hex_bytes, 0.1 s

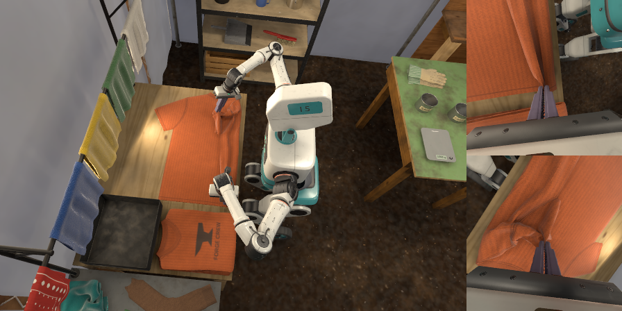R -5 1435 1019, -30 95 -12, -87 -33 -36, 4. L 46 1457 488, 10 100 -1, 99 -10 -8, 3. Base. Camera 2304, 5 89 45, 100 -6 0

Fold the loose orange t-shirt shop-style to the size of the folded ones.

7F07DF84E8488037D7F488047FE81682E7F47FFFB9800800800
